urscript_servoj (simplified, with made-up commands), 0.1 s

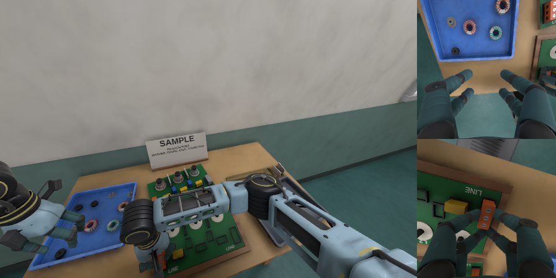R joints 67 -2 -89 97 67 -94 -13, 308 108 43, 0 0 -100, -36 93 0, 14, tips 18 -15 130, 19 16 130, -19 5 131, -19 -5 131. L joints 133 88 -125 132 -84 95 -47, 347 324 175, 0 0 -100, 0 -100 0, 44, tips 19 30 131, 19 -30 131, -19 -30 131, -19 31 131. Torso joints 650. Base. Camera 139 -14 587, 80 -15 -58, -19 -98 0
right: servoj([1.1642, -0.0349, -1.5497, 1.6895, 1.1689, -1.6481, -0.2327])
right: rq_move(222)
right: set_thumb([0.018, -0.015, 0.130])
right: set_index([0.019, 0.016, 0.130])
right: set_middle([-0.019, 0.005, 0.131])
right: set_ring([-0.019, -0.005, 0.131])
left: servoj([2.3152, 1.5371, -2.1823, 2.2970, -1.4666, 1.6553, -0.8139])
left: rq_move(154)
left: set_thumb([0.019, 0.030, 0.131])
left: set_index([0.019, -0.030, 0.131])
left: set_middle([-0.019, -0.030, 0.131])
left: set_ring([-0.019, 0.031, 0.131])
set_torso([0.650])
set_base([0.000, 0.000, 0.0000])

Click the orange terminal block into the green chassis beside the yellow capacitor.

right: servoj([1.1583, -0.0353, -1.5563, 1.6881, 1.1627, -1.6421, -0.2318])
right: rq_move(255)
right: set_thumb([0.018, 0.003, 0.122])
right: set_index([0.018, -0.014, 0.113])
right: set_middle([-0.019, -0.025, 0.110])
right: set_ring([-0.019, 0.024, 0.110])
left: rq_move(153)
left: set_ring([-0.019, 0.030, 0.131])
